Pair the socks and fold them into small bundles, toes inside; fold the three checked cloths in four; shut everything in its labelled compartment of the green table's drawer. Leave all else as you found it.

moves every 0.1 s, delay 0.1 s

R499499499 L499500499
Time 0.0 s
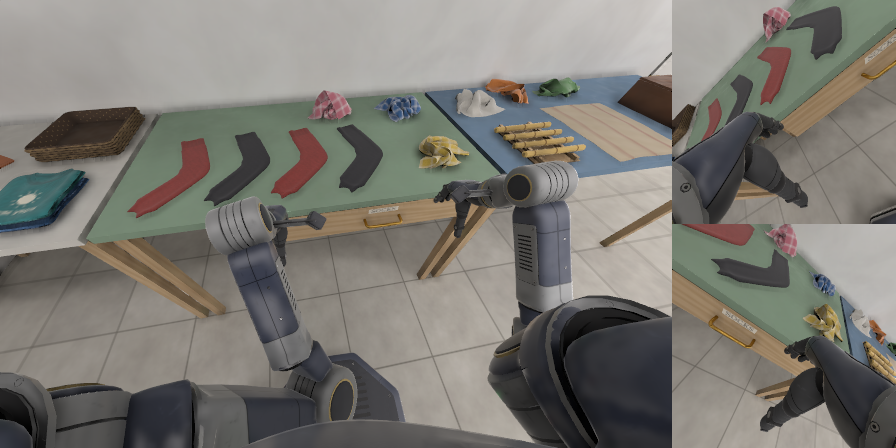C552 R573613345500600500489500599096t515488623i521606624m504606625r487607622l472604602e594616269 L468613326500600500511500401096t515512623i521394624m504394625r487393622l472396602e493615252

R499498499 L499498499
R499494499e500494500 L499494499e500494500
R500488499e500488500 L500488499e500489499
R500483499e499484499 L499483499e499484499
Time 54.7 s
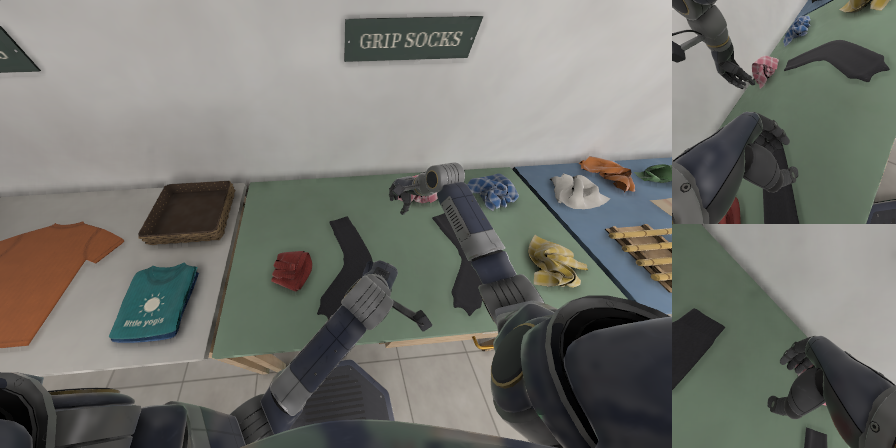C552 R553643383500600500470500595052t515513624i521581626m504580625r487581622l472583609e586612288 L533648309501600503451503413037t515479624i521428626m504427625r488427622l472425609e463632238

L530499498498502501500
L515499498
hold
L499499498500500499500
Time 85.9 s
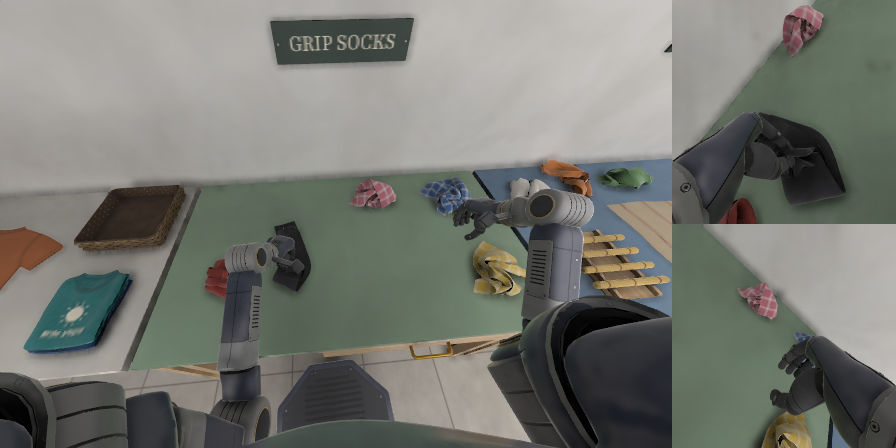C552 R590628345500600500480500598033t515523624i521571625m504571625r488571622l472574609e590621258 L462661338500600499475499403000t516462625i522448626m504450625r487453621l472451609e457633241

L500513508501498500500
L500508505
L500503501
hold
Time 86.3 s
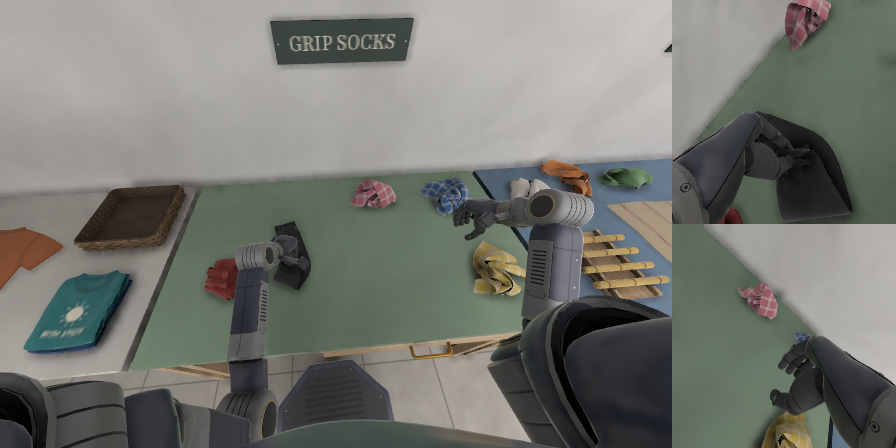C552 R590628345500600500480500598033t515523624i521571625m504571625r488571622l472574609e591621258 L463666342500600500478500402000t516462625i522448626m504450625r487453621l472451609e459633243

R499499499
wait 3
L498500499
hold
hold
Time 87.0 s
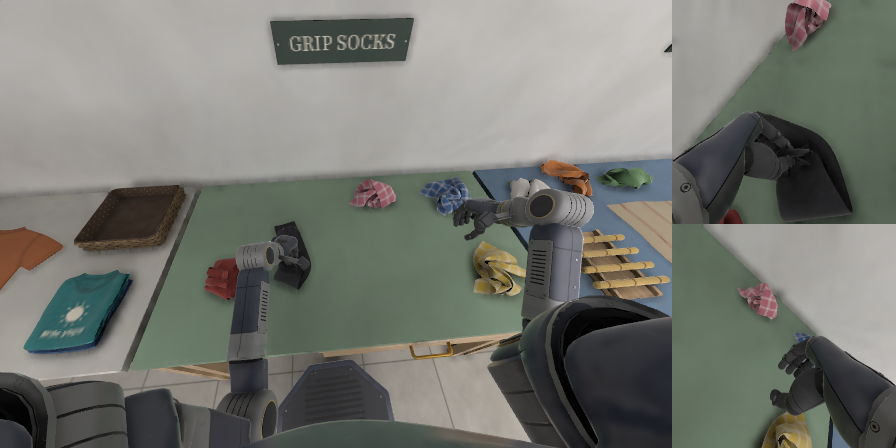C552 R589628345500600500480500598033t515523624i521571625m504571625r488571622l472574609e590621258 L463666342500600500478500402000t516462625i522448626m504450625r487453621l472451609e459633242

Lt504466483
L499499499t503472487i497516493m500505497r500498501l500497500
Lt501489495i498502498m500496499r500492501l499493501
Lt500506499i501492499m500489500r500487500l500483500
Lt501511500i503488500m500488500r500485500
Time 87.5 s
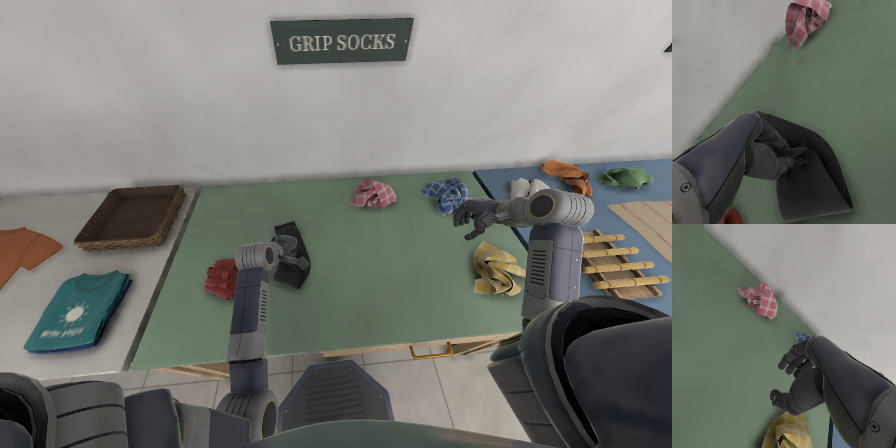C552 R589628345500600500480500598033t515523624i521571625m504571625r488571622l472574609e591621258 L463666342500600500478500402000t514461624i517446626m504448625r487450622l472448609e459633243

Lt500513501i502488499m500487501l501491499
Lt500508501i501493500m500493501r500493500l501495500
Lt500502501i500498500m500498501
Li500501500m500501500l500498500
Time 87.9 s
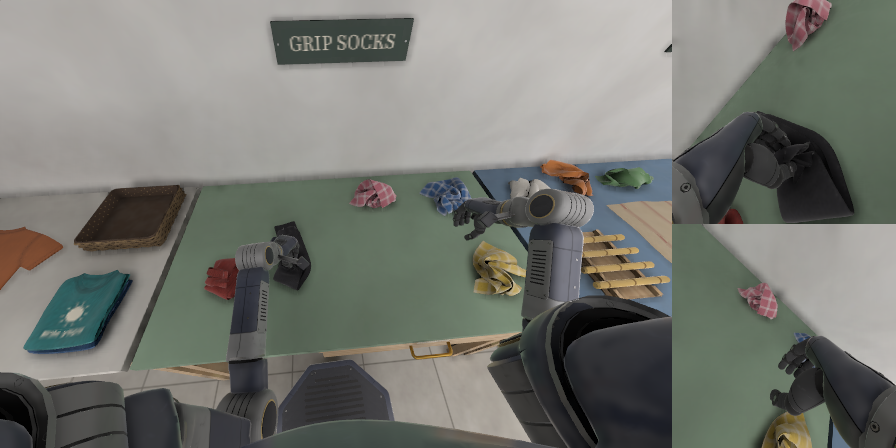C552 R589628345500600500480500598033t515523624i521571625m504571625r488571622l472574609e591621258 L463666342500600500478500402024t515473624i521433625m504433625r487435622l472434609e459633242

L500499499t500499500
hold
L499498499
hold
hold
